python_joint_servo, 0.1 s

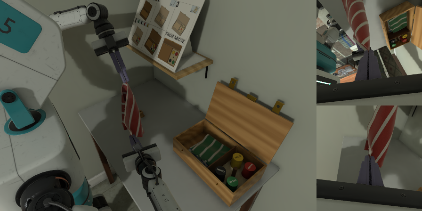R joints 80 58 -110 132 -19 -2 -95, 362 18 157, 23 93 -29, 97 -24 1, 2. L joints 137 47 -109 97 145 -77 122, 414 105 385, 0 -56 -83, 96 -23 16, 2. Torso joints 321. Base. Camera 143 -538 818, 41 65 -64, 82 -58 -5
right.servo_j([1.402, 1.020, -1.918, 2.300, -0.326, -0.027, -1.656])
right.gripper.move(0.002)
left.servo_j([2.384, 0.827, -1.904, 1.699, 2.534, -1.337, 2.127])
left.gripper.move(0.002)
torso.move(0.321)
base.move(0.000, 0.000, 0.000)

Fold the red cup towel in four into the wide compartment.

right.servo_j([1.698, 1.027, -2.119, 2.268, -0.276, 0.121, -1.596])
right.gripper.move(0.000)
left.servo_j([2.371, 0.824, -1.880, 1.717, 2.508, -1.350, 2.048])
left.gripper.move(0.000)
